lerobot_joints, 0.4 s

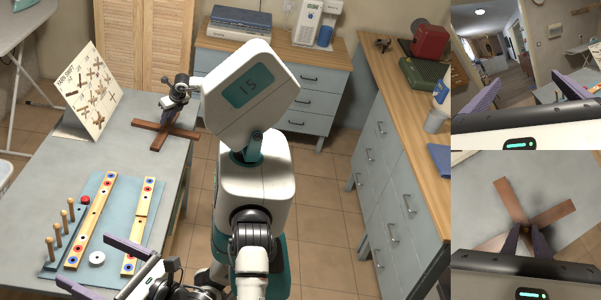R joints 93 103 -96 104 -107 74 50, 358 -631 56, 24 -26 -94, -73 -68 0, 29. L joints -6 57 64 123 -77 68 -16, 417 404 406, 90 -43 -7, -44 -89 -10, 128. Torso joints 351. Base. Camera 223 953 1151, -7 -79 -61, -99 -1 13
{"right_j1.pos": 93.2, "right_j2.pos": 103.4, "right_j3.pos": -95.6, "right_j4.pos": 103.9, "right_j5.pos": -106.9, "right_j6.pos": 74.4, "right_j7.pos": 49.8, "right_grip.pos": 23, "left_j1.pos": -5.7, "left_j2.pos": 56.5, "left_j3.pos": 64.0, "left_j4.pos": 123.2, "left_j5.pos": -77.2, "left_j6.pos": 68.5, "left_j7.pos": -15.5, "left_grip.pos": 100, "t1.pos": 351.0, "forward.pos": 0.0, "left.pos": 0.0, "turn_left.pos": 0.0}

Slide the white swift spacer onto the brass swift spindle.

{"right_j1.pos": 94.0, "right_j2.pos": 103.4, "right_j3.pos": -92.3, "right_j4.pos": 104.9, "right_j5.pos": -106.1, "right_j6.pos": 78.6, "right_j7.pos": 49.5, "right_grip.pos": 48, "left_j1.pos": -5.7, "left_j2.pos": 56.5, "left_j3.pos": 64.0, "left_j4.pos": 123.2, "left_j5.pos": -77.2, "left_j6.pos": 68.5, "left_j7.pos": -15.6, "left_grip.pos": 100, "t1.pos": 351.1, "forward.pos": 0.0, "left.pos": 0.0, "turn_left.pos": 0.0}
